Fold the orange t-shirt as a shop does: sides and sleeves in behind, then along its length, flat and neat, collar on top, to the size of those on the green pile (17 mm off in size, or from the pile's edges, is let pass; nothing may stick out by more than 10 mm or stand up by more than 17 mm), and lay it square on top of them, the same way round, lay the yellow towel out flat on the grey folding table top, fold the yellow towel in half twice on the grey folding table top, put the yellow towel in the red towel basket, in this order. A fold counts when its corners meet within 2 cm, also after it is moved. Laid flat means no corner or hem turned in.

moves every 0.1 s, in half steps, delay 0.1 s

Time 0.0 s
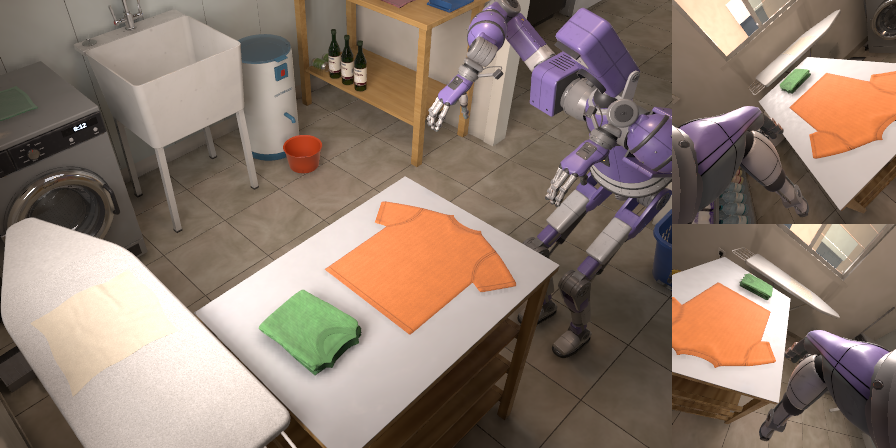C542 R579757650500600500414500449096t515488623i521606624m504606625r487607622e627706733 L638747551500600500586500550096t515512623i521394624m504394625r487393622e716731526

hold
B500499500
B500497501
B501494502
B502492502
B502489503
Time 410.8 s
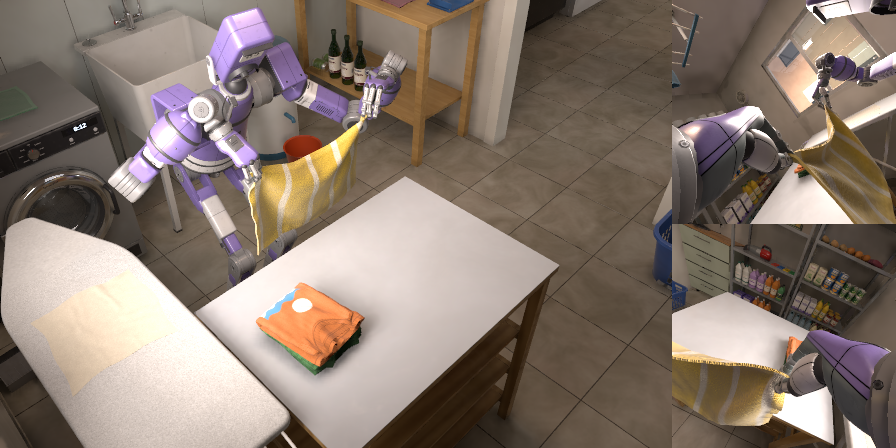C542 R436747576515598514568500427000t515541626i521554626m505551625r487547622e353746572 L514748649473571435527571565000t516456624i522448626m505457622r487453622e507793718

hold
hold
hold
hold
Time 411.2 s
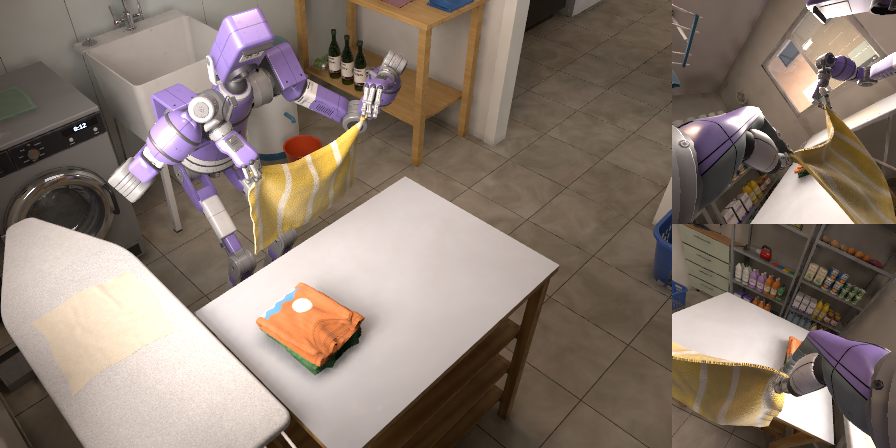C542 R436747576515598514568500427000t515541626i521554626m505551625r487547622e353746572 L514747649473571435527571565000t516456624i522448626m505457622r487453622e507793718

hold
hold
hold
hold
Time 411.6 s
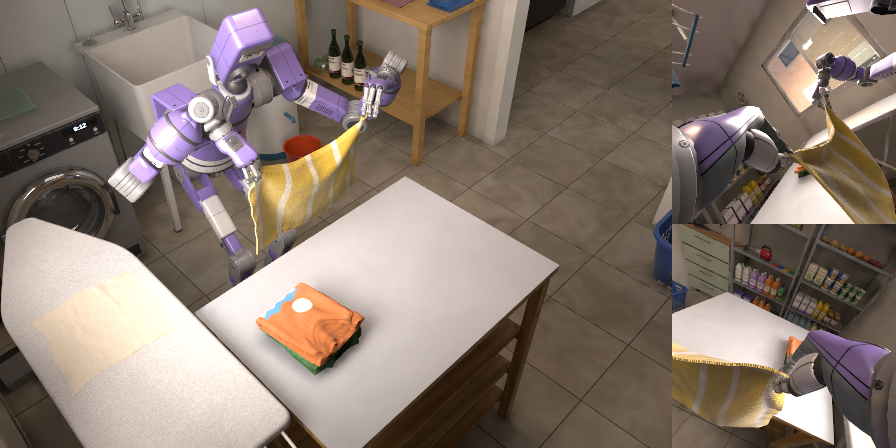C542 R436747576515598514568500427000t515541626i521554626m505551625r487547622e353746572 L514747649473571435527571565000t516456624i522448626m505457622r487453622e507793718

hold
hold
hold
R497518497499500502500 L502518501
R494534495496500502500 L502536501
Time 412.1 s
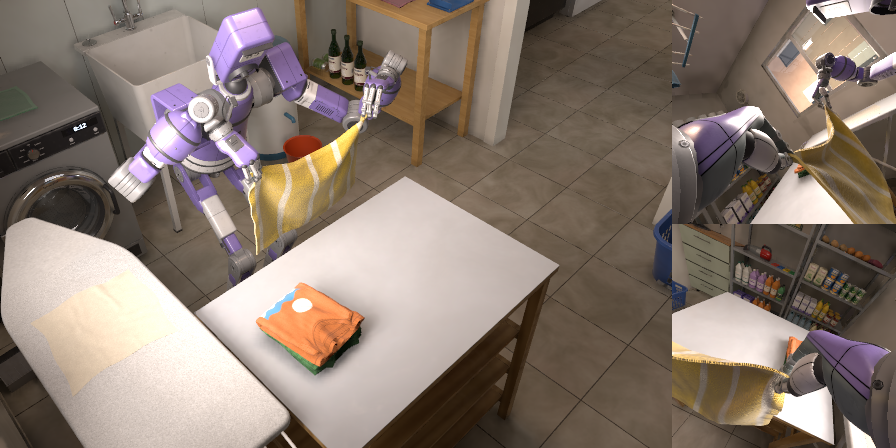C542 R436747576515598514568500427000t515541626i521554626m505551625r487547622e353746572 L514747649473571435527571565000t516456624i522448626m505457622r487453622e507793718

R492542494495500503500 L502542501
R492540494496500505500 L502540501
R494542495496500505500e481504508 L503542503
R495540493496500505500 L503542503
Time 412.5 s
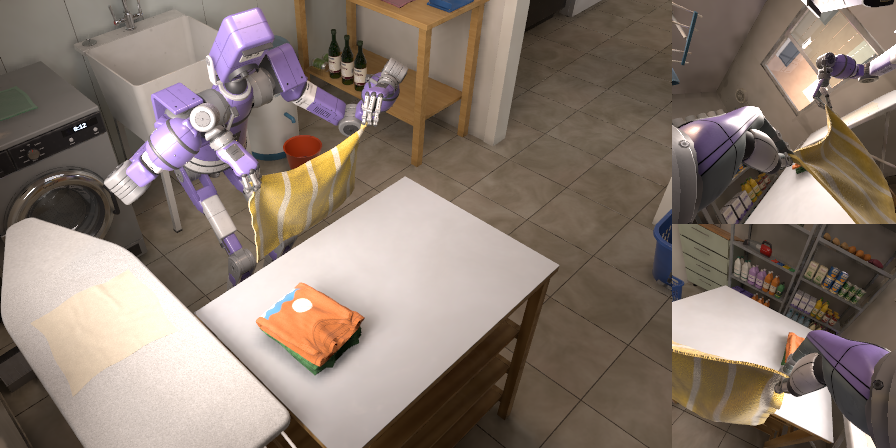C542 R434755574512599512568500427000t515541626i521554627m505551625r487547622e349749573 L515756649473571435527571565000t516455624i522447626m505457622r487453622e503799720

R492540494496500505500 L500540503
R492540494496500505500 L502540501e479526501
R492540494497500503500 L503540503
R495536493497500503500 L503538503
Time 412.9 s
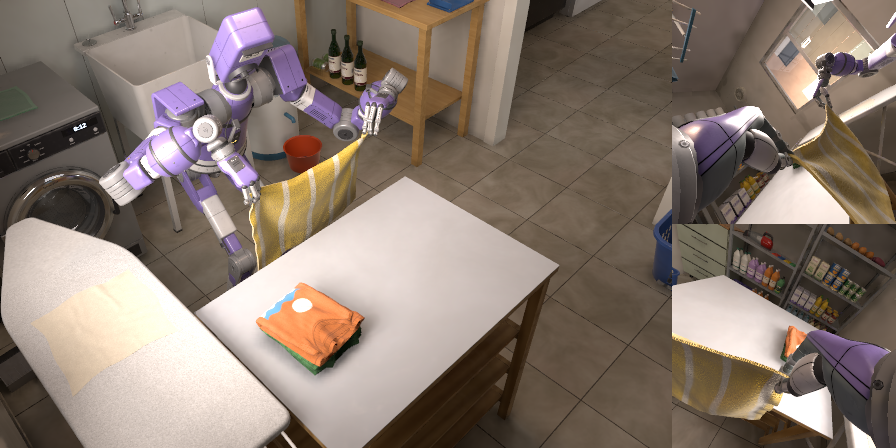C542 R433764573509599509568500427000t515541626i521554626m505551625r487547622e345751575 L515765650473571435527571565000t516455624i522447626m505457622r487453622e498804721

R497522497 L502522501
R498508499 L500506500
hold
hold
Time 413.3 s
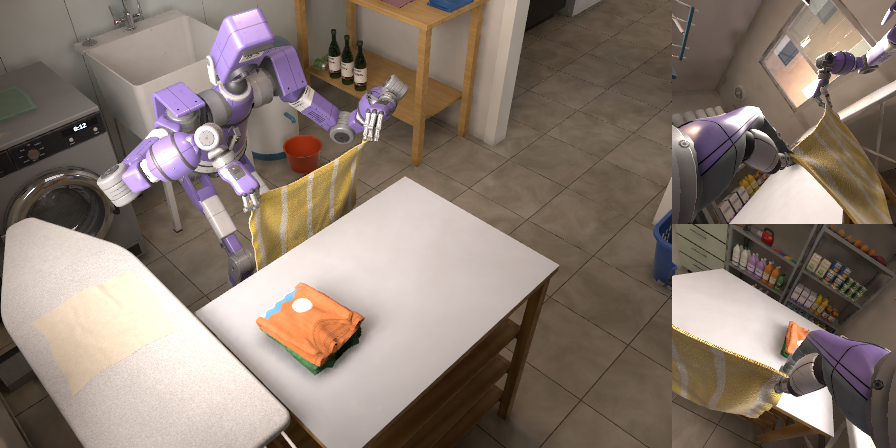C542 R432770572508599508568500427000t515541626i521554627m505551625r487547622e343752576 L515770650472571435527571565000t516455624i522447626m505457622r487453622e496807721

hold
B501500500
B507504500
B519511500
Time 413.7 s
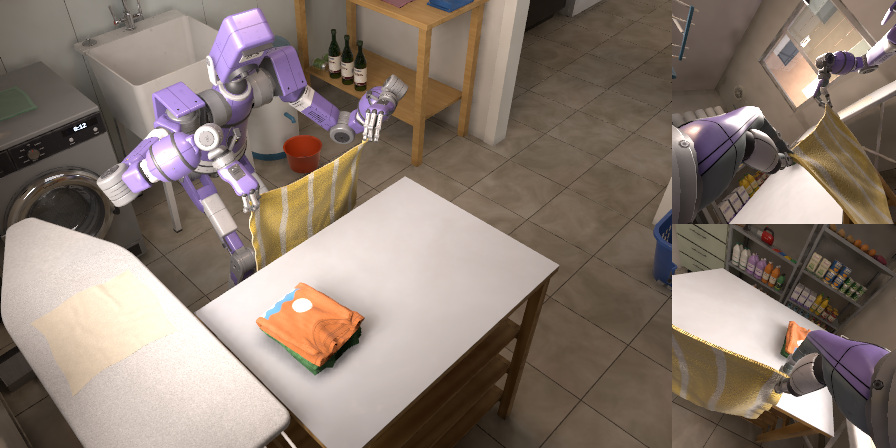C542 R432770572508599508568500427000t515541626i521554627m505551625r487547622e343752576 L515770650473571435527571565000t516455624i522447626m505457622r487453622e496807721

B531518500
R510502498499500502500 B542524500
B548528500
R500500500 B552530500
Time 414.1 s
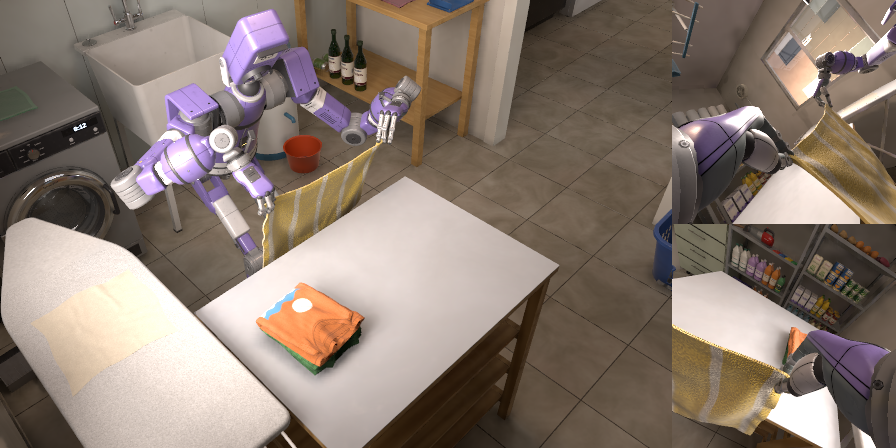C542 R446770568508599507568500427000t515541626i521554627m505551625r487547622e356752572 L529770646473571435527571565000t516455624i522447626m505457622r487453622e509807717

B552530500
B549528501
B543525501
B534520500
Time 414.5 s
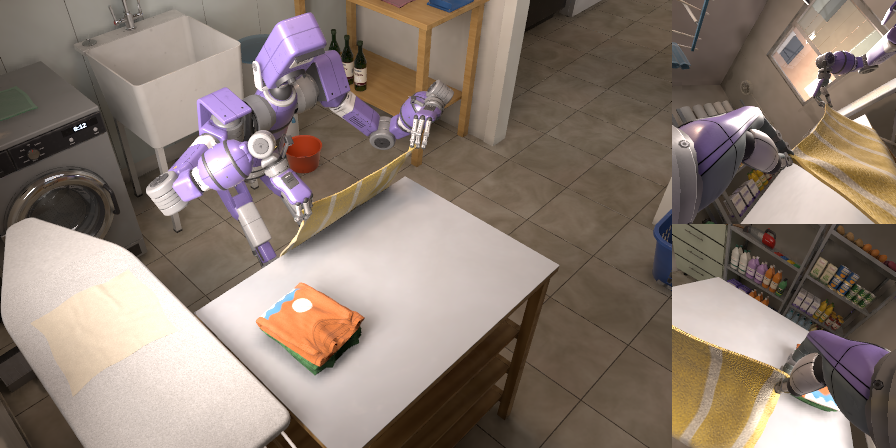C542 R471770560507599507568500427000t515541626i521554627m505551625r487547622e381752564 L554770638473571435527571565000t516455624i522447626m505457622r487453622e534807710

L496498502498500499500 B523513500
B510506500
hold
hold
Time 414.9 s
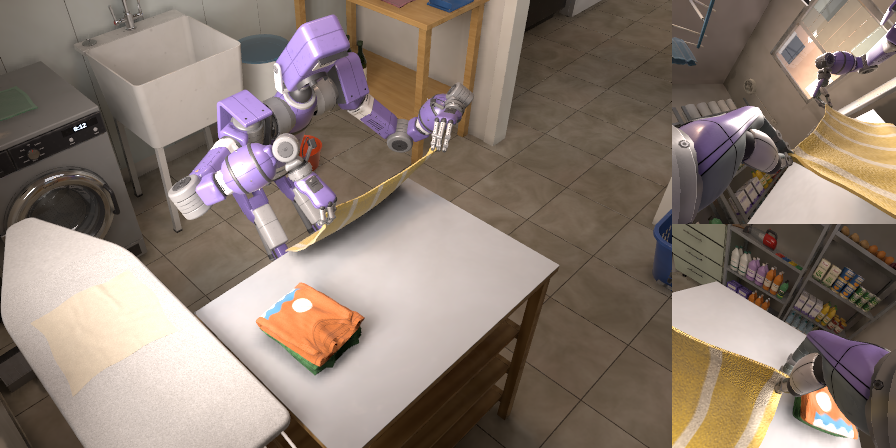C542 R484770557507600507569500427000t515541626i521554627m505551625r487547622e394752560 L567770635473571435527571565000t516455624i522447626m505457622r487453622e546807706

hold
hold
hold
hold
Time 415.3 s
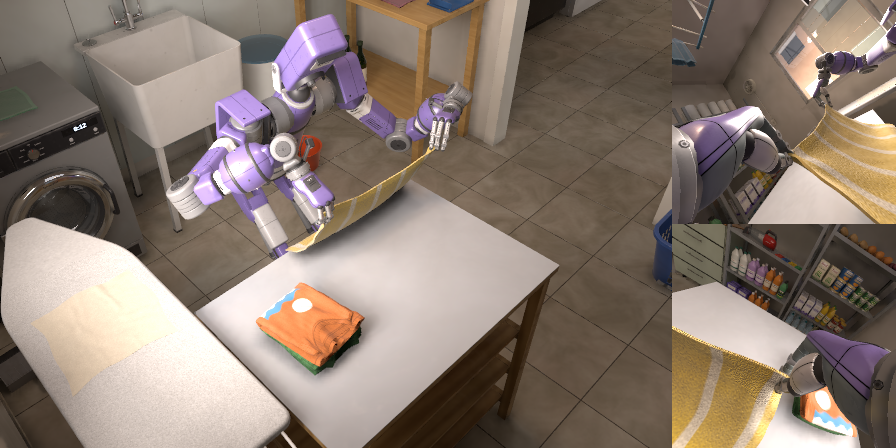C542 R482770557508599507569500427000t515541626i521554627m505551625r487547622e393752561 L565770635473571435528571565000t516455624i522447626m505457622r487453622e546807707

hold
hold
hold
hold
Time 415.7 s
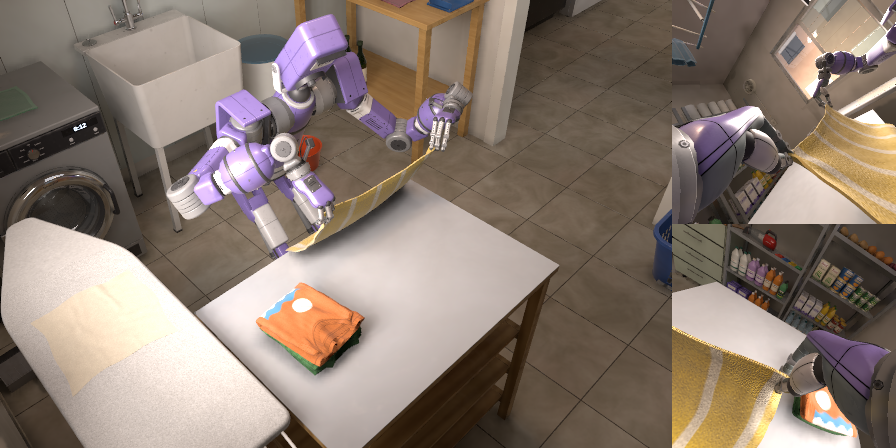C542 R483770557508599507569500427000t515541626i521554627m505551625r487547622e393752561 L566770635473571435528571565000t516455624i522447626m505457622r487453622e546807706

hold
hold
hold
hold
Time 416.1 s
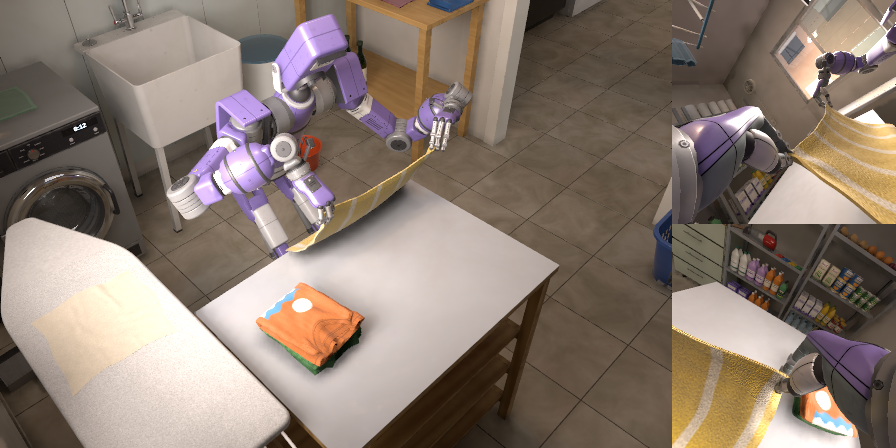C542 R483770557508599507569500427000t515541626i521554627m505551625r487547622e393752561 L566770635473571435528571565000t516455624i522447626m505457622r487453622e546807706

hold
hold
hold
hold
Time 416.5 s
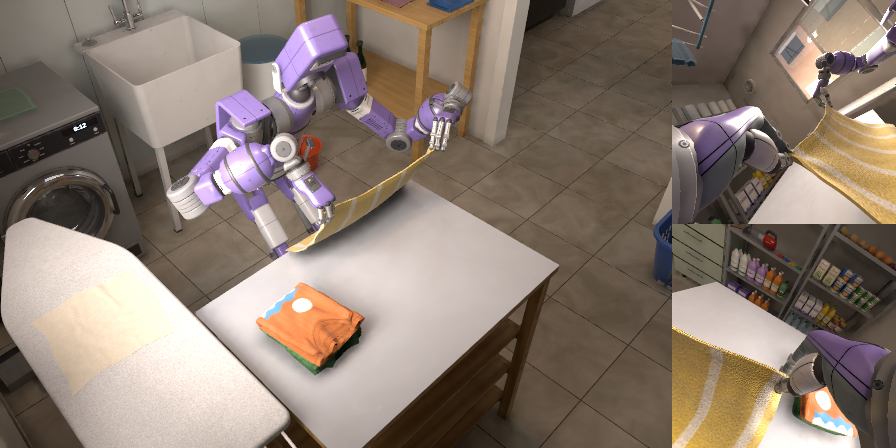C542 R483770557508599507569500427000t515541626i521554627m505551625r487547622e393752561 L566770635473571435528571565000t516455624i522447626m505457622r487453622e546807706

hold
hold
hold
hold
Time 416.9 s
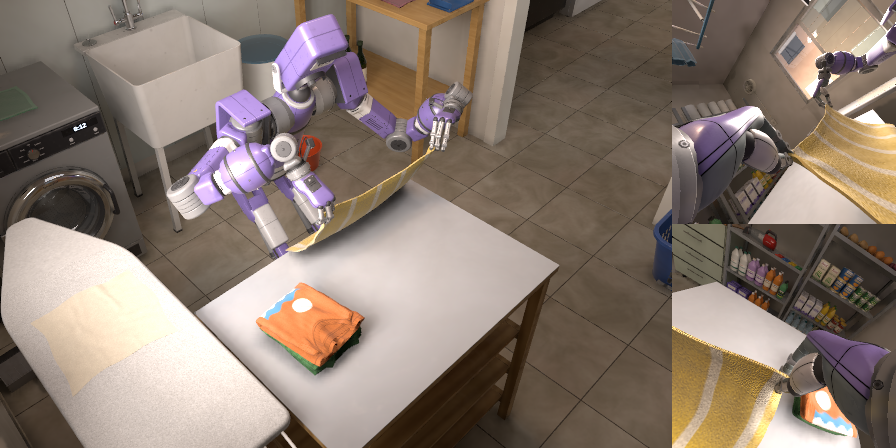C542 R483770557508599507569500427000t515541626i521554627m505551625r487547622e393752561 L566770635473571435528571565000t516455624i522447626m505457622r487453622e546807706

R512516489500500503500 L512516489
R522534476502500504500 L523534478
R530542470502500504500 L528540472
R528540472501500506500 L528540472
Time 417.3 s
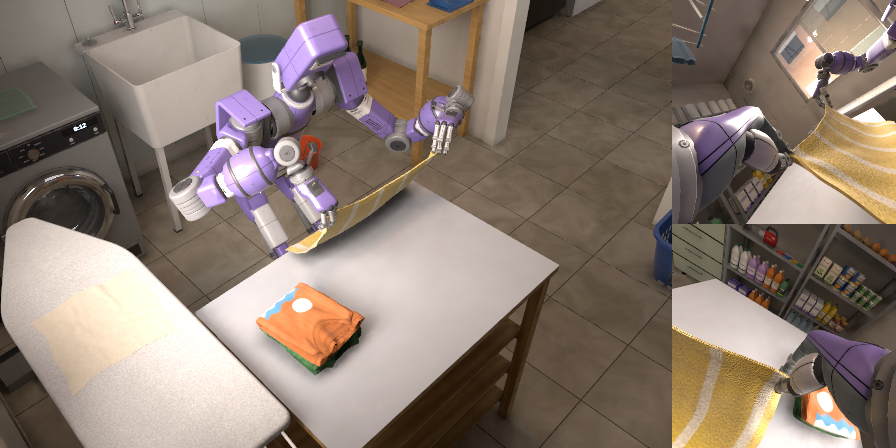C542 R485773555506600508568502427000t515541626i521554627m505551625r487547622e396754560 L568773633473571435528571565000t516455624i522447626m505457622r487453622e546807705

R527538473501500506500 L527540473
R527538473502500504500 L527540473
R527540470502500504500 L527538473
R527538470501500506500 L527538473
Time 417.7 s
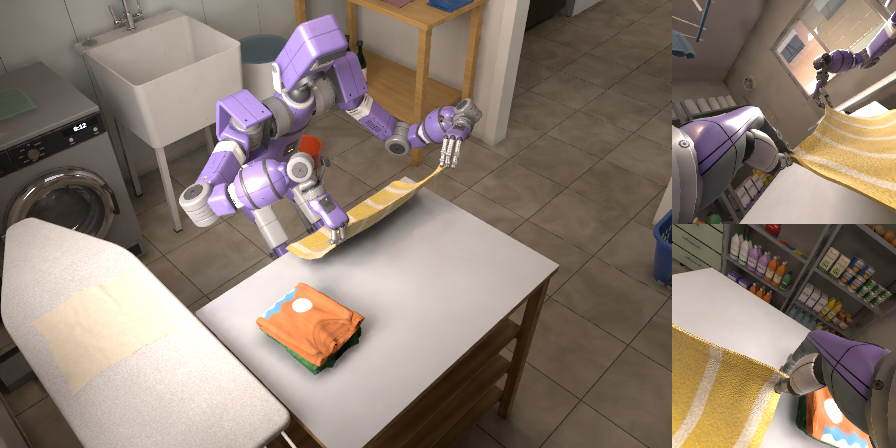C542 R491782549502600509568505427000t515541626i521554627m505551625r487547622e402758558 L574782627473570435528571565000t516455624i522447626m505457622r487453622e545808702

R527538473 L527538473
R527538473502500504500 L526538475
R524538473502500507500 L525534476
R526536475502500507500 L523534475
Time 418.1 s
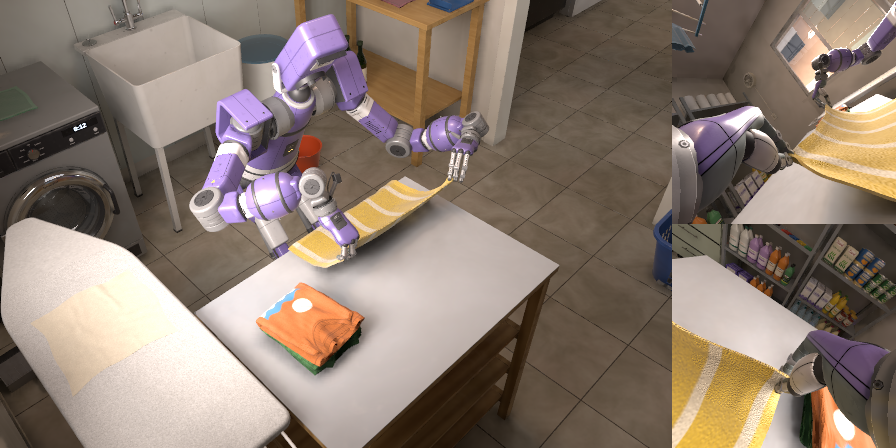C542 R497790542498599511568509428000t515541626i521554627m505551625r487547622e408761557 L580791621472570435528571565000t516455624i522447626m505457622r487453622e546807698

R526534475502500507500 L524532473
R523536475502500507500 L523532475
R523536475502500507500e533506498 L525532476
R525534476504500508500e535502498 L525532476
